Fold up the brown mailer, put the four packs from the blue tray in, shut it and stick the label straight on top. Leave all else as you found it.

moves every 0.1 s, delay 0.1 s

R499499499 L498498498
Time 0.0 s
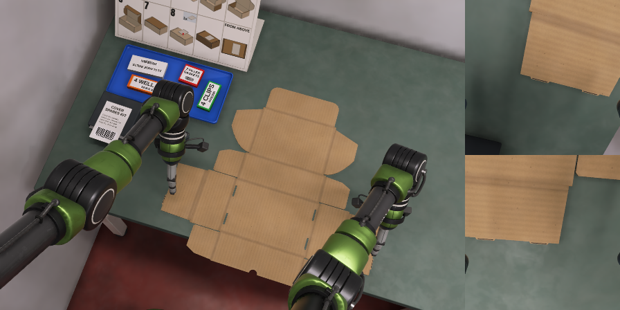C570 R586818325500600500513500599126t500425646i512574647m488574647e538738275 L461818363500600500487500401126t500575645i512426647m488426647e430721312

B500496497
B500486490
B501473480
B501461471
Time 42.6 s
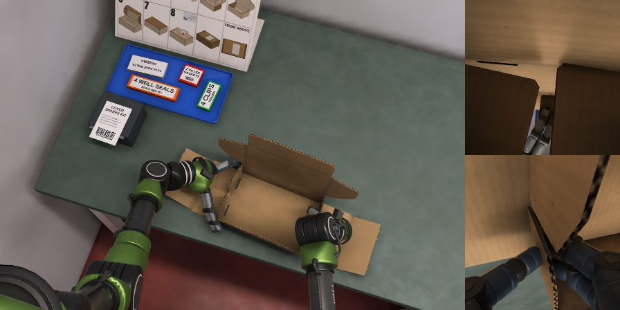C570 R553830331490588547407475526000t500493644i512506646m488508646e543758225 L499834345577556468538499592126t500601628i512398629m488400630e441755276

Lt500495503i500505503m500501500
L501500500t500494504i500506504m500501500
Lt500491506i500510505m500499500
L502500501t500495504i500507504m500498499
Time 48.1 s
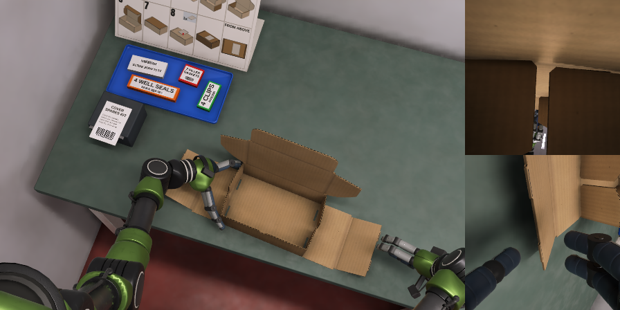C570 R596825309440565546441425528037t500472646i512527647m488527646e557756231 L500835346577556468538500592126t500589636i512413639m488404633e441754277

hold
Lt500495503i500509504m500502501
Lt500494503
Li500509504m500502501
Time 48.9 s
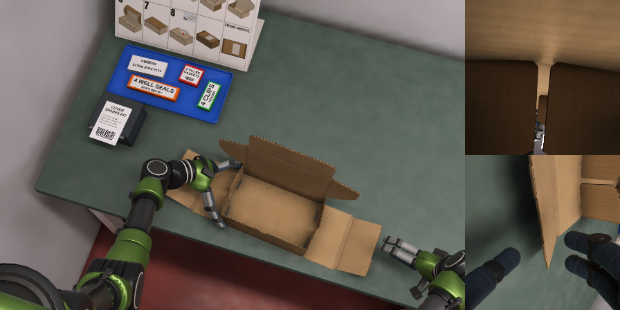C570 R596826308440565546440425529037t500472646i512527647m488527646e557756231 L499834346577556469538500592126t500587638i512415639m488408636e441755277

Lt500492504i500515506m500503502
Lt500491504m500504502
Lt500488506i500518508m500507504
R498502499t500501500i500499500m500499500 Lt500487507i500519508m500508504
R496508498
R490513501t500503499i500498499 Lt500486507i500521509
R481517505t500506499i500495499m500496500
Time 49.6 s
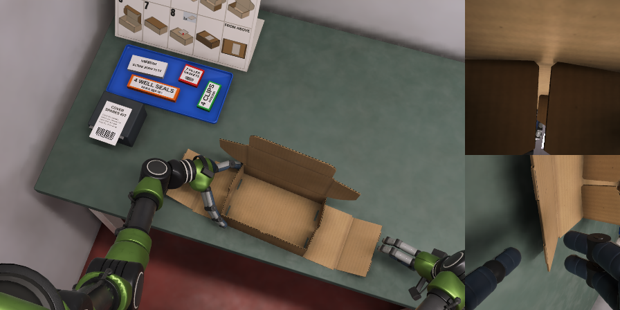C570 R595828308440565546440425529035t500473646i512526647m488526646e557756231 L499834346577556469538500592126t500586638i512415640m488412638e441754277

R474517509t500505500i500495500m500496500 Lt500484507i500522508m500507503
R470517511t500501500i500499500m500499500
R474514510500500500500t500507498i500495499m500494499 Lt500483507i500524508m500508504
R481510507t500503500i500497500m500497500 L500500499t500482508i500525509
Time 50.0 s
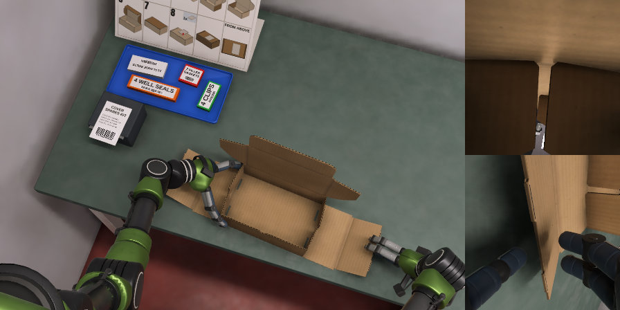C570 R586834312440565546440425529024t500480644i512521646m488521646e554757230 L499834346577556469538500592126t500586639i512416640m488413638e441754277

Rt500503501i500496501m500496501 Li500526509m500509505
Rt500502502i500497501m500497501 Lt500481508i500527509
R498500500t500504500i500496500m500496500 Lt500480508m500510505
Rt500505500i500494500m500494500 Lt500479509i500528510m500511506
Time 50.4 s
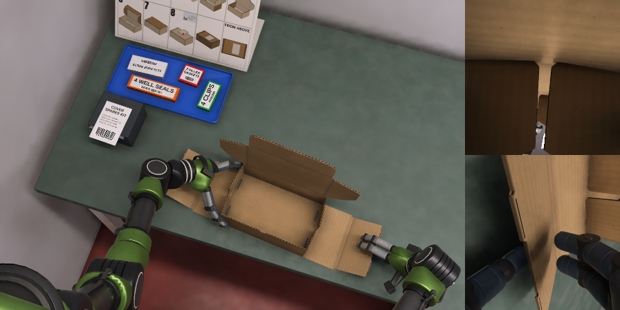C570 R584835313440565546440425529018t500483646i512518647m488518647e553757230 L499834346577556468538500592126t500586639i512416640m488413638e441754277

Rt500506500i500495500m500494500
Ri500495500m500495500 Lt500478509i500530510m500513506
Rt500504499i500497499m500497499
Rt500510496i500491497m500491497 Lt500476510i500532510m500514507
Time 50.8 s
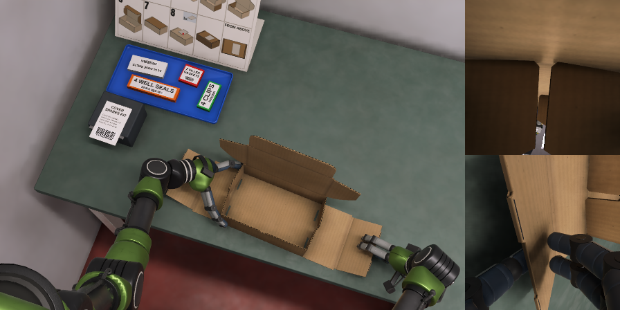C570 R584835313440565546440425529006t500488646i512512647m488512647e553757230 L499834346577556468538500592126t500586639i512416640m488414638e441754277

Rt500503499i500498499m500497499
Rt500507497i500495498m500495498
R494486502497500496500t500505498m500497499
R483464506492501488500i500496499 Lt500478509i500530510m500513506
